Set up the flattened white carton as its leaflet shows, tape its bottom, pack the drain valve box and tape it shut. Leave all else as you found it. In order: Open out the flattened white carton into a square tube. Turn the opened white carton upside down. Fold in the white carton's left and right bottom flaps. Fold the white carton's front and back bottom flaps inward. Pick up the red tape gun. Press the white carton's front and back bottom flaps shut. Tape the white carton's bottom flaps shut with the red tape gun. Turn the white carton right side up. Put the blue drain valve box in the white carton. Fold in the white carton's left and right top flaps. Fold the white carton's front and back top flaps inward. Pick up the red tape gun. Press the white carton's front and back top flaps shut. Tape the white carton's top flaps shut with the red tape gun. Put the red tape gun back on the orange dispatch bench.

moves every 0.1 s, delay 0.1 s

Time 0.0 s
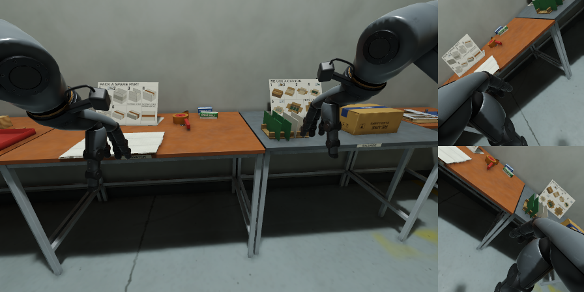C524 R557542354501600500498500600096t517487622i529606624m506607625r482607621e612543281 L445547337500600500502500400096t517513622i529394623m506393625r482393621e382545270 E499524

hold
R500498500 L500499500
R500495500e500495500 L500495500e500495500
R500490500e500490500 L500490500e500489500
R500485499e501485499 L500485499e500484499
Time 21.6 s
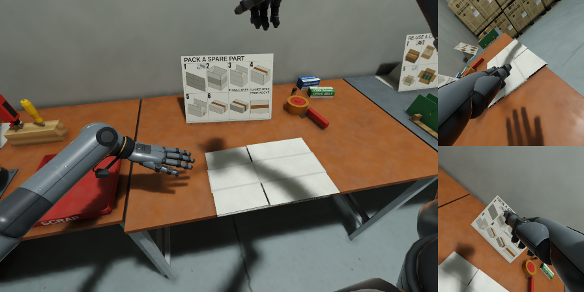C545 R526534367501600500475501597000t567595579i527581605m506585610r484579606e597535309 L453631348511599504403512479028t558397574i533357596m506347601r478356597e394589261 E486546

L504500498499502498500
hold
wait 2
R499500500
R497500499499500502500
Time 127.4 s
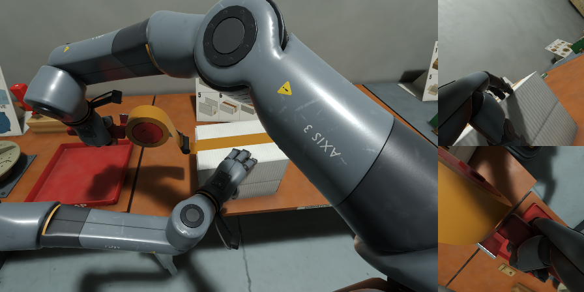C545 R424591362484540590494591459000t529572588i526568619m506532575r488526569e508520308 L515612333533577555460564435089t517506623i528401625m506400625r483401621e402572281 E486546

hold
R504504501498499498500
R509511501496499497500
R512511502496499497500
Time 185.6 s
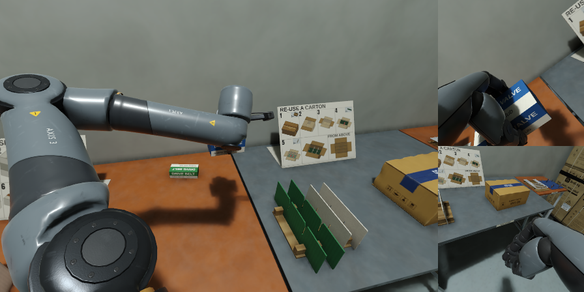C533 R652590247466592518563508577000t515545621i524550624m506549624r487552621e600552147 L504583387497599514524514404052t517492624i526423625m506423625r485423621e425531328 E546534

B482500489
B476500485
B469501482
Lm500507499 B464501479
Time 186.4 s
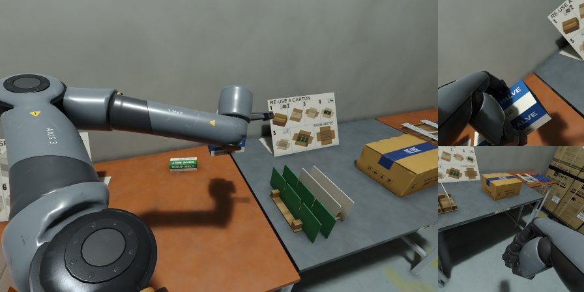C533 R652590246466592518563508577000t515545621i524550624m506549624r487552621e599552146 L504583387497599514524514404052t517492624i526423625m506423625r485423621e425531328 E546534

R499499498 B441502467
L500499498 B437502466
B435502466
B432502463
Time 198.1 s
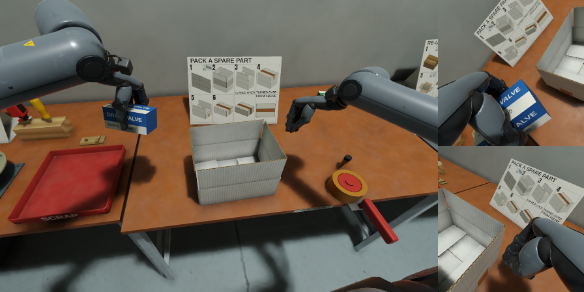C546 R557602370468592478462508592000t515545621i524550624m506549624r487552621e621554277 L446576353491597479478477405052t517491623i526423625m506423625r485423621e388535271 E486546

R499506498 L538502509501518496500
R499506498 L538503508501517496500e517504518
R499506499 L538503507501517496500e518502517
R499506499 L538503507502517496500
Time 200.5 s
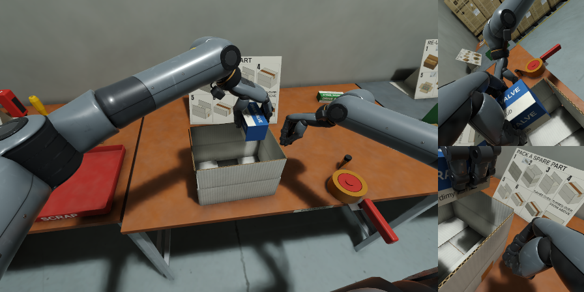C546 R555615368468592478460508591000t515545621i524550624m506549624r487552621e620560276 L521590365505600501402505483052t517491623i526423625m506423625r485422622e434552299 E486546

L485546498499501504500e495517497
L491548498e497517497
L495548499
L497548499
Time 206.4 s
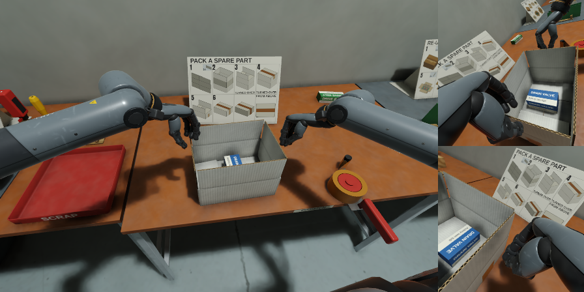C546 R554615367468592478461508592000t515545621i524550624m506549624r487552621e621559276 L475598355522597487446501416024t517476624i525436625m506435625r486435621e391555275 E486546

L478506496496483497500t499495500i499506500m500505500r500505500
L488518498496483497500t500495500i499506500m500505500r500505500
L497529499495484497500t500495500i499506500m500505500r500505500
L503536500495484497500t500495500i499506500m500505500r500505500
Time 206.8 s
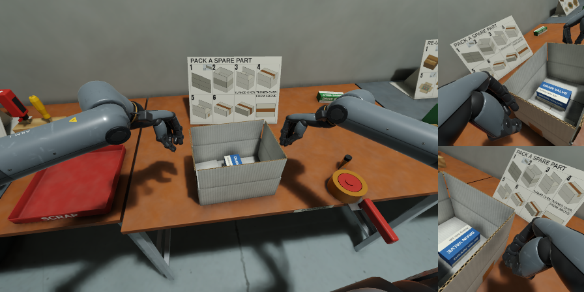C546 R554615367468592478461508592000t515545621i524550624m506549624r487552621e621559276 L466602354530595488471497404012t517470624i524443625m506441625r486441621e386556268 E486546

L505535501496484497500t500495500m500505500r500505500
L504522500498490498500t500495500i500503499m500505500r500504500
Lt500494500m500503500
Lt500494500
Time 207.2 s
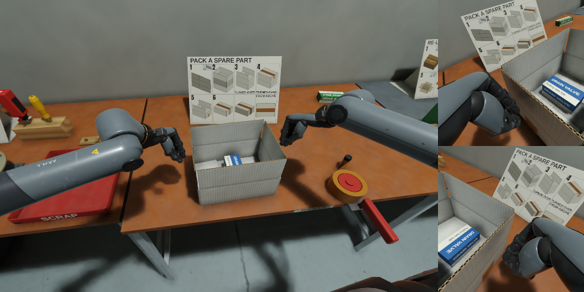C546 R554615367468592478461508592000t515545621i524550624m506549624r487552621e621559276 L468615354537592489491492401000t517464624i524449625m506447625r487447621e387564267 E486546

hold
R497499500 L503499500t501489496i499506498m500503498
R484496498 L516496502t503478491i499513495m500506497
R470493496 L530493504500499500500t505468483i498520491m500510495e514500518
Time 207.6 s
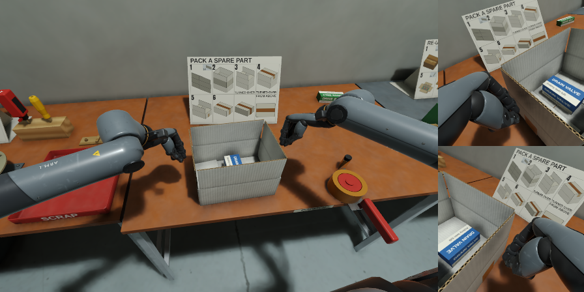C546 R554615367468592478461508592000t515545621i524550624m506549624r487552621e621559276 L468615354537593490491492401000t517459624i524448625m506449625r487448621e387565268 E486546

R464498496501499500500 L536498505t506464479i498523488m500511494
R463506495 L538505505t506468482i498520489m500509495
R461515493500500500500 L540514504t506470483
R461522492 L540520503500500499500
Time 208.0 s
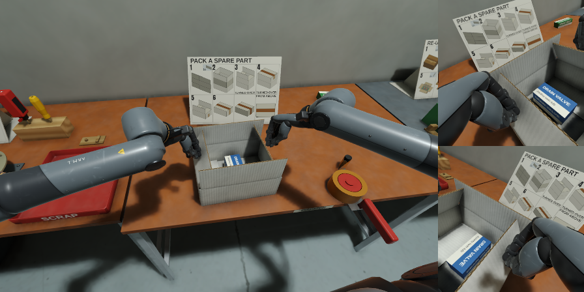C546 R540615365469592478461508592000t515545621i524550624m506550624r487552621e618563280 L482615356536593490492492401000t515456622i524451624m506450624r487448621e395567276 E486546

R463527490 L538526501t507468481i498520489m500510494
R469531489500500500500 L533530499500500500500t508467480i498521489
R482534491501500497500 L520533497500500504500e519514507
R496536495502500493500 L505536497500500508500i498522488m500511494e513509504
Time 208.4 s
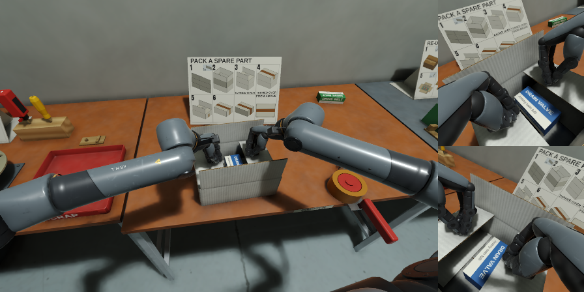C545 R525624362469593479461508592000t515545621i524550624m506550624r487547619e613574285 L498624358536593490492492401000t515455622i524450624m506450624r487452619e406575283 E486546

R506531499504500490500 L494532498501500511500
R511527501504500488500 L489527498501500512500
R513523501504500489500 L488522498500500511500
R515519501503500490500 L487517498500500510500
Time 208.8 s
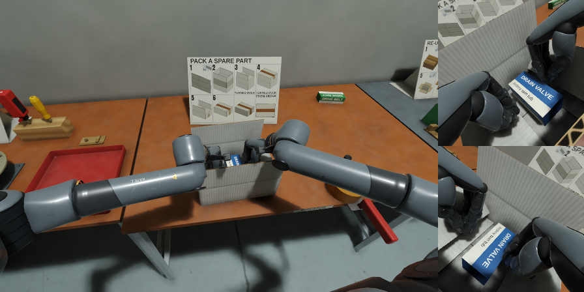C545 R526637361482597484462508592000t515545621i524550624m506550624r487549620e610580285 L497637356522597491493492401000t515454622i524449624m506450624r487451620e411578284 E486546

R516522500501501492500 L488513499500500507500
R514524500499501494500 L490510501500500505500
R510522499498500496500 L493507502
R505517498 L495504502
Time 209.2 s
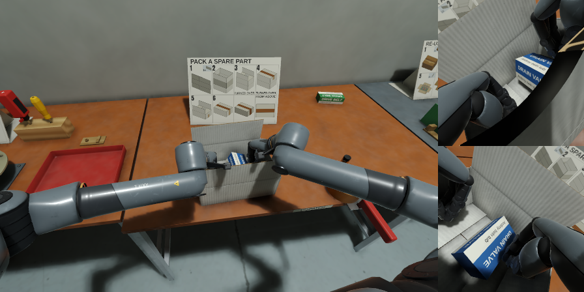C545 R531639363491599489463507593000t514545621i524549624m506550624r487551621e610580286 L492642356510599491494492401000t515454622i524449624m506450624r487450620e411578285 E486546

hold
L498501499
L499500500
hold
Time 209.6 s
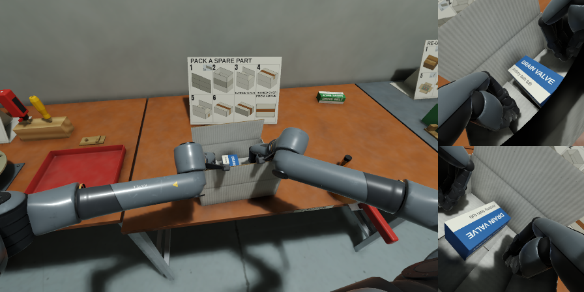C546 R532643362493599488463509592000t515546621i524550624m506550624r487551621e611581284 L491643355510599491494492401000t515454622i524449624m506450624r487449621e411578284 E486546

R501501501
hold
hold
hold
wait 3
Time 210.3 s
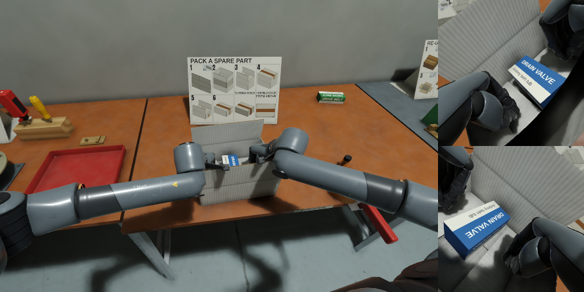C546 R532643362493599488463509592000t515546621i524550624m506550624r487551621e611581284 L491643355510599491494492401000t515454622i524449624m506450624r487450621e411578284 E486546

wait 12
R499499500 L501499500500500499500
R490492499498500505500 L510492502500500495500
R482484498496500510500 L518485504499500490500
R484481498496500511500 L516481503499500488500e498498500
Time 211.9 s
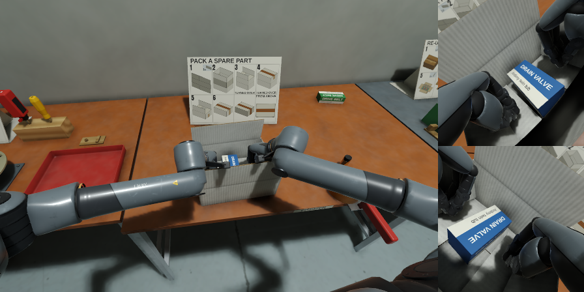C546 R529641361488598486462509592000t515546621i524550624m506550624r487551621e611581284 L494641356515598491494492401000t515454622i524449624m506450624r487449621e411578284 E486546

R489481499496500510500 L509481502500500489500e494497498
R492481499496500510500 L506481501500500490500e493498497
R494480500497500510500 L505481501499500490500
R499475502498500507500 L500475501499500493500
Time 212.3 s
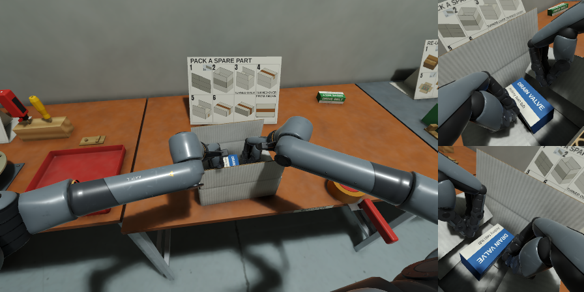C546 R524632360473594480461508592000t515546621i524550624m506550624r487551621e611579285 L499632357531594490492492401000t515454622i524449624m506450624r487448621e409577283 E486546

R507469504498500504500 L492470501500500496500
R520471507499500502500e510474498 L479472501500500498500
R528478509 L470478501
R519487507 L478487500
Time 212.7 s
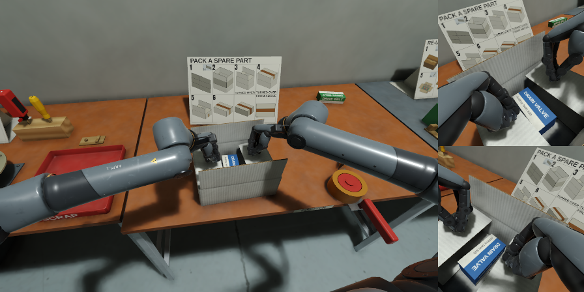C546 R530620363469592478461508592000t515546621i524550624m506550624r487551621e615571284 L493621357537592490492492401000t515454622i524449624m506450624r487448621e403573281 E486546

hold
R501500501
L501501501
hold
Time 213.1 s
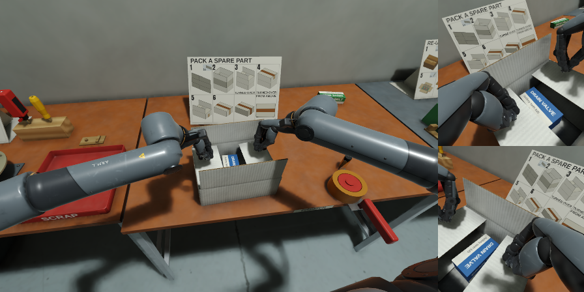C546 R533618364468592478461508592000t515546621i524550624m506550624r487551621e616567283 L489618357537592490492492401000t515454622i524449624m506450624r487448621e400571279 E486546

hold
R502480500502493500500 L498481499503507501500
R504461501504487500500 L496463499506514503500e490473501
R502457503505485499500 L495456498507517504500
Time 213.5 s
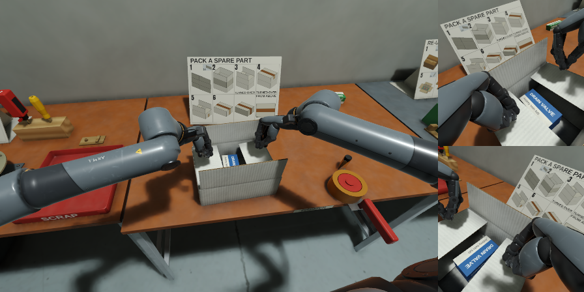C546 R534613364470593478454506589000t515546621i524550624m506550624r487551621e617565283 L489613357535593490485495401000t515454622i524449624m506450624r487448621e399569279 E486546

R499463506504484499500 L498459494507517504500
R492474513504484499500 L507473484507517503500
R485486521504484499500 L517488474506517503500
R480494526504484499500 L524496467506517503500
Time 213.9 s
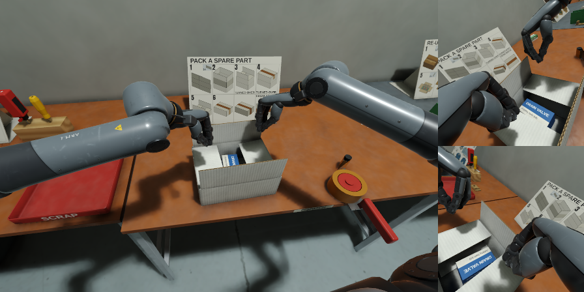C545 R532599369477595478435501576000t515546621i524550624m506550624r487551621e614562289 L490598352527596492460504408000t515454622i524449624m506450624r487448621e395558279 E486546

R477498528505485499500 L526499464507517503500
R476500528505485500500 L526500463507516503500e502498502
R475500527505485500500 L527500462506516503500
R475503525505485499500 L527500461506517504500
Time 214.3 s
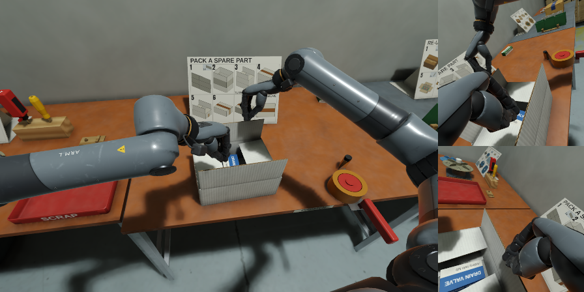C546 R522598381482596480418497558000t515546621i524550624m506550624r487551621e601569303 L502598336520598496438510422000t515454621i524449624m506450624r487448621e395558279 E486546

R475509522505486499500 L527502464507517503500
R475518514504488499500 L528516475506515502500
R477525507503490499500 L528529487505513502500
R482524502503493499500 L522529496503509502500
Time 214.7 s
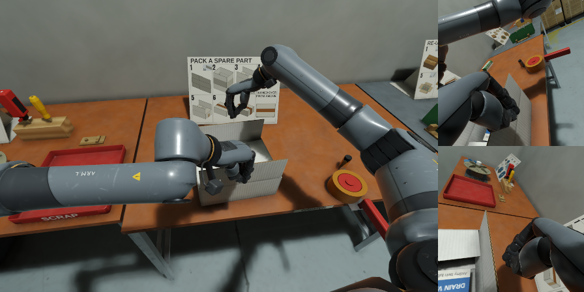C546 R512604389488598482408496540000t515546621i524550624m506550624r487551621e586571314 L514603324515599501421513440000t515454621i524449624m506450624r487448621e400560283 E486546

R489517498502497500500 L514521502502505501500
R496507488501499500500 L505509511
R501499479 L499500519
R504497476 L496498523
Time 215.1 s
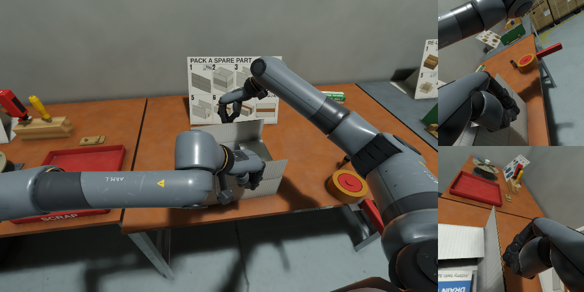C546 R508610386489598484406495535000t515546621i524550624m506550624r487551621e583574314 L519610327513599503416513447000t515454621i524449624m506450624r487448621e406564286 E486546

R505501476500500502500i498478489m500489494r500498500 L495501523500500499500
R507506477499500504500i498476488r500496500e522504483 L493505524501500496500e498498499
R509510477498501506500 L490508524501499494500
R514516480498501506500t506527484i498476488m500489494 L484513521501499493500
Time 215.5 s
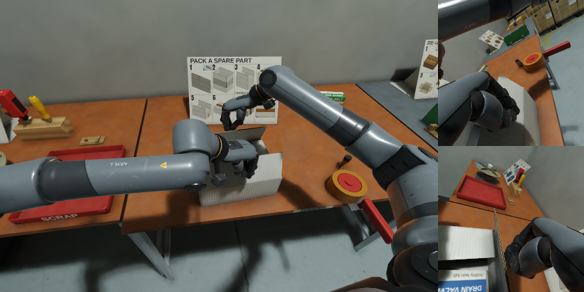C546 R510611377485598484407491535000t515547621i524552625m506550624r487549621e592576308 L517612336517598503417516447000t515454621i524449624m506450624r487450621e406563287 E486546

R518521485498501506500t505523488i498479490m500491495 L479519517501499493500
R520524489497501506500t505520490i499483492m500492496r500504500 L477523514501498494500
R519525491497501506500t505521490 L477524513501498494500
R517523490498501505500t505522489i499482491 L478523514500498494500
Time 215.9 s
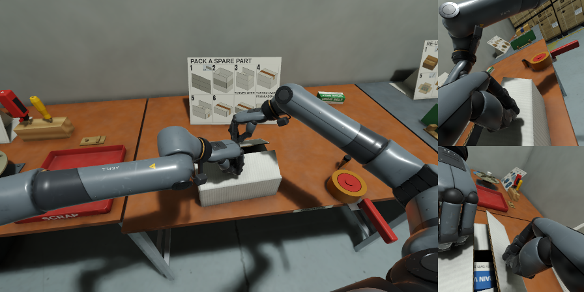C545 R516618371475595483409483538000t515547621i524551625m506551624r487549621e599580300 L509618343527596506419526447000t515454621i524449624m506450624r487448621e402567283 E486546

R514519489498501504500t506523488m500491495 L480519513500499495500
R508513493t506524487i499482491 L488512508
R504508497499500501500t506525486i499481490
Rt506526486m500490495 L498503501499499500500
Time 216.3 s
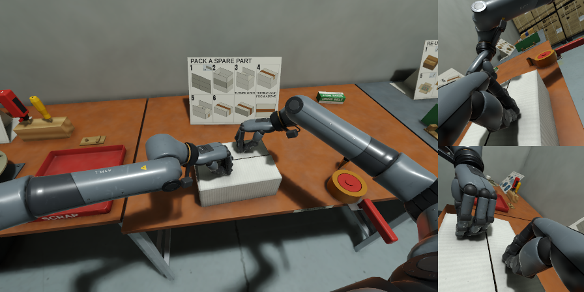C545 R520623368469593482411478539000t515546621i524550625m506551624r487552621e603583294 L503624347533594507421532447000t515454621i524449624m506450624r487448621e399568280 E486546

Rt507527485i498480490
Rt507527484i498480489m500489494
R501502500i498481490 L499500501t507469482i498521489m500510495
R504482500t504510495i500495497m500503499r499510502 L499482500t504486494i500506497m500497500r499489503
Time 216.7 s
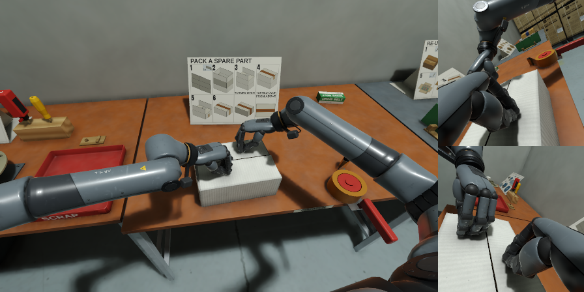C545 R521623367469593483411477539000t515547621i524550624m506551624r487553622e604583293 L503624347533594507422532446000t515454621i524449624m506450624r487448621e398568279 E486546

R507460501t501475505i502525503m500528503r498525503 L500462500t501523505i502475504m500470504r497467503
R508448501t502456505i504545501m500540502r496543500e509476505 L500452499t499547503i504454501m500458502r496455500
R510448500499501499500t498451503i504540500m500541499 L500453499499499500500t500548502m500458499r497464498
R515458500498505496500t501461497i503526497m500524497 L498466500498494500500t501535498i503472497e496481500
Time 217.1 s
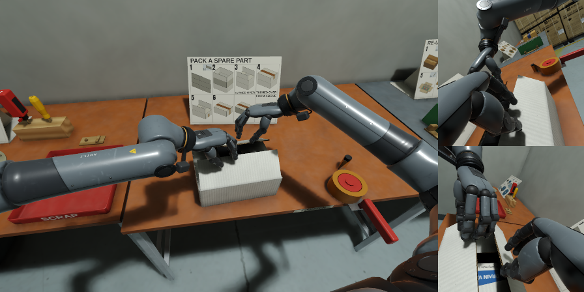C546 R523605367469593481411479539047t516519626i527582628m506583627r484585624e606576294 L503607347533594507422531446050t515483626i527417628m506417628r484412624e396561279 E486546

R520470499497510493500t501482497i501510498r499508498 L497481502496489500500m500489498r499493498e497495498
R524482499497514492500t502493499 L497492504495486499500
R525490498497515491500 L497497504495484499500
R525495498497516491500t500501500 L497500504496483499500
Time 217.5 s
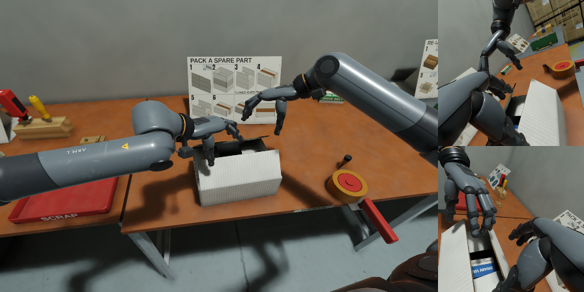C546 R533594367477596482417490554089t517493623i528599625m506599624r483599621e612565291 L502599348533594507433528431091t517507624i529399625m506400625r483400621e395558279 E486546

R525496498498516492500t500501500 L496500505496483499500
R525497497498516493500 L496500505496484499500
R525499497498517494500 L496500504496484500500
R526500497499518494500 L496500504496484500500
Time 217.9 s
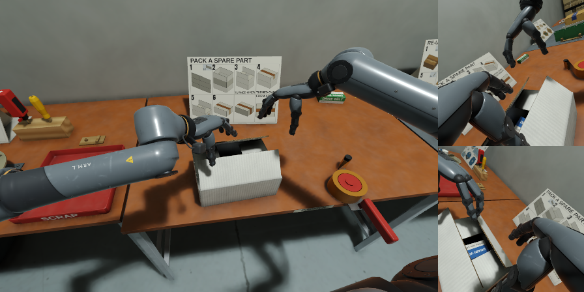C546 R544592366484597484432501574088t517494623i528599625m506599624r483599621e618554283 L500599350532594509454524415091t517507624i529399625m506400625r483400621e396565278 E486546

R527500497499518494500e505463480 L497501504496484499500e506506503
R525502496499517495500e503467481 L496501504496483499500
R524503495499517495500e504490483 L496501505495483500500
R524504495499517495500e507510483 L497501505495484500500
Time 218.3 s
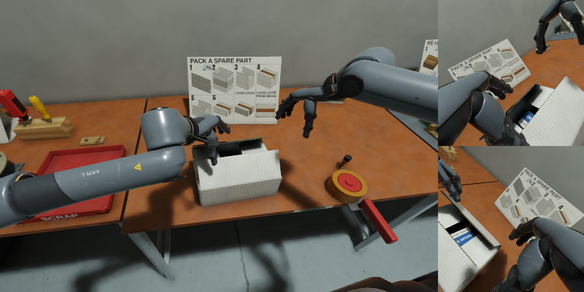C546 R556594364488598486455507589088t517494623i528599625m506599624r483599621e621540274 L498600352530595511478518404091t517507624i529399625m506400625r483400621e398569279 E486546

R526505495500518496500 L497500505496484499500
R527506495500518496500 L497500505496484499500
R526507493500518496500 L497501504495484500500
R525507493500518495500 L496500504495484500500
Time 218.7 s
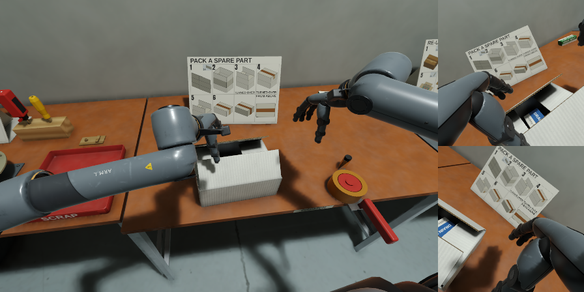C546 R567595363490599489481509598088t517494623i528599625m506599624r483599621e623546267 L496600354529595512502512401091t517507624i529399625m506400625r483400621e402571281 E486546

R526508493500518495500 L496500504496485500500
R526509492501518496500 L498500503498491500500
R525510491501518496500
R524509490501518496500 L500500499
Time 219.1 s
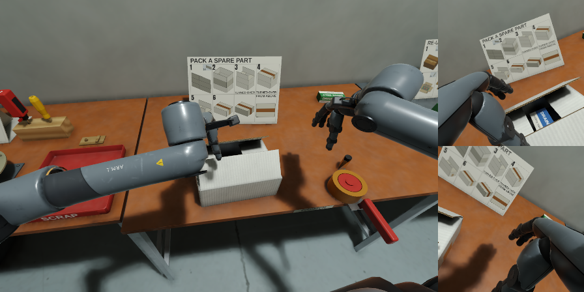C546 R578599359494600493510507599088t517494623i528599625m506599624r483599621e625553260 L495600356527596512520507402091t517507624i529399625m506400625r483400621e407572284 E486546

R524510490501518496500 L500500499500500500500
R524511490502518496500
R524511489502517495500
R525511488502517495500e500502490
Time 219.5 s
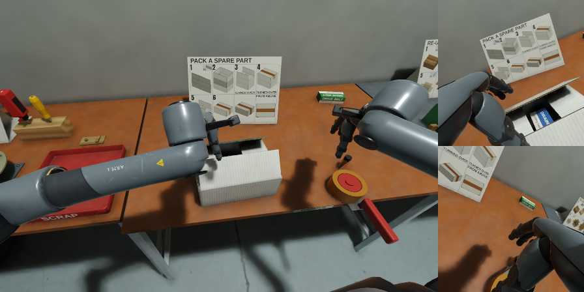C546 R589603355498600497537503593088t517494623i528599625m506599624r483599621e626557254 L495600356527596512520507402091t517507624i529399625m506400625r483400621e407572284 E486546

R524512488502518496500
R523512487502518495500
R523512487503517495500
R523512486503517495500
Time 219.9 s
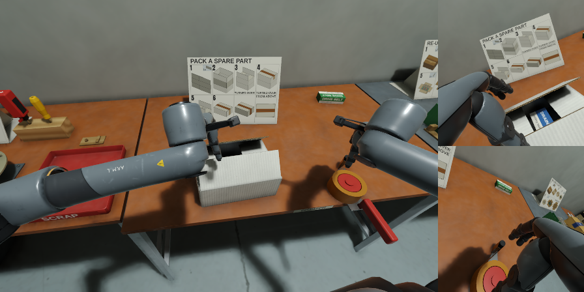C546 R600608350505600501561497579088t517494623i528599625m506599624r483599621e626559249 L495601356527596512520507402091t517507624i529399625m506400625r483400621e407572284 E486546

R523512485503517494500
R522512485503517494500e500500495
R522513485504517494500e500499496
R521513484504517493500e500501497
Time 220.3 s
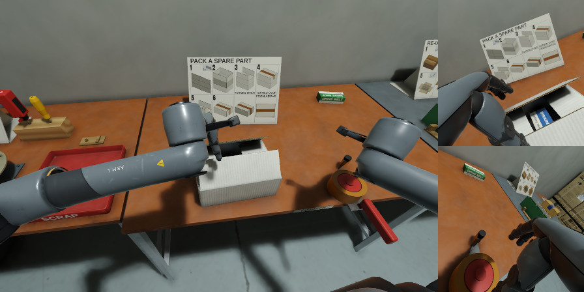C546 R610613344513599504579487560088t517494623i528599625m506599624r483599621e626561246 L495600356527596512520507402091t517507624i529399625m506400625r483400621e407572284 E486546

R521513484504517493500e500502498
R521514484504516493500e500502498
R520516483504516493500e499504501
R519518482504516492500e499506502
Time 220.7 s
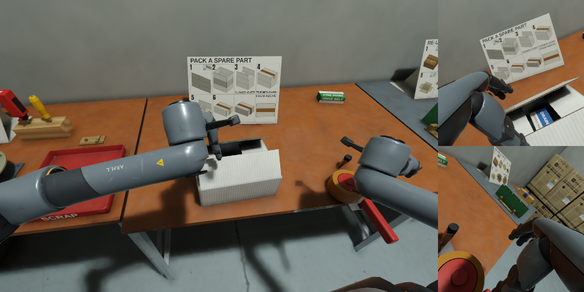C546 R620619337525597506589475538088t517494623i528599625m506599624r483599621e626561244 L495600356527596512520507402091t517507624i529399625m506400625r483400621e407572284 E486546

R518518483504515492500e500500506
R511512490502509495500e501495507
hold
hold
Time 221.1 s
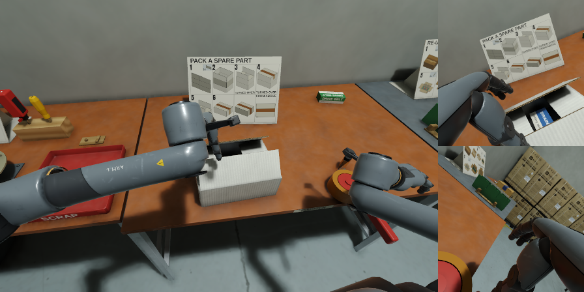C546 R627625331534594505592465520088t517494623i528599625m506599624r483599621e625562246 L495600356527596512520507402091t517507624i529399625m506400625r483400621e407572284 E486546

hold
hold
R495517485
R491536472
R492545474e498511494
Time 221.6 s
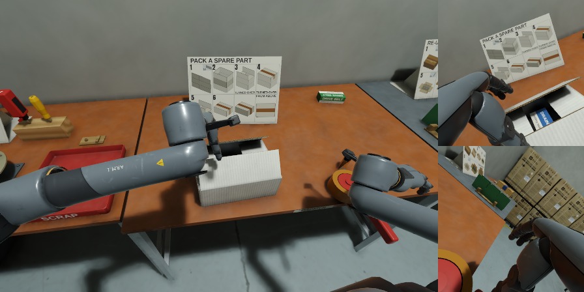C546 R626628329534594505592466520088t517494623i528599625m506599624r483599621e625562245 L495600355527596512520507402091t517507624i529399625m506400625r483400621e407572284 E486546

R495549483e497516502
R497552492e494525506
R498551498e492530506
R499537500e493523504
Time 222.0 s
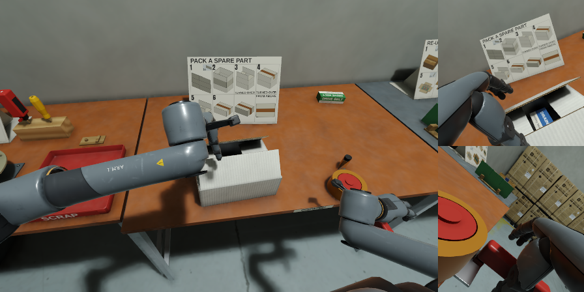C546 R624649321534594505592465520088t517494623i528599625m506599624r483599621e624570245 L495600356527596512520507402091t517507624i529399625m506400625r483400621e407572285 E486546

R499520499
R500507499
R500502499
hold
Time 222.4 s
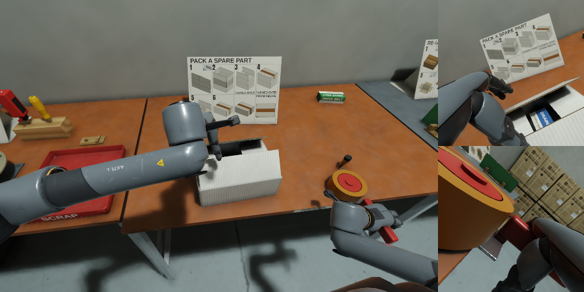C546 R623660321534594505592466520088t517494623i528599625m506599624r483599621e621577246 L495600356527596512520507402091t517507624i529399625m506400625r483400621e407572284 E486546

hold
Ri500496500m500492500r501492500
Ri499492501m500484500r502483501
Rm500488502r502483501
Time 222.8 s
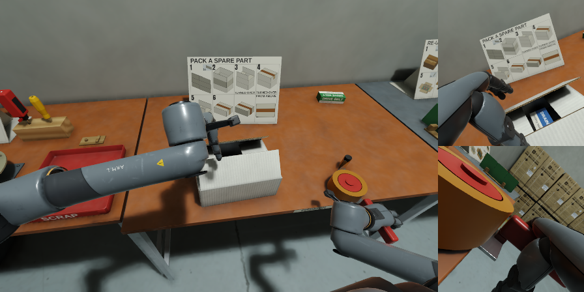C546 R623660321534594505592466520087t517494623i528598625m506597624r483597621e621577246 L495600356527596512520507402091t517507624i529399625m506400625r483400621e407572284 E486546

Rm500483497r501483499
Rm500484497r501484498
Rm500484496r501484497
Rm500485495r501484496
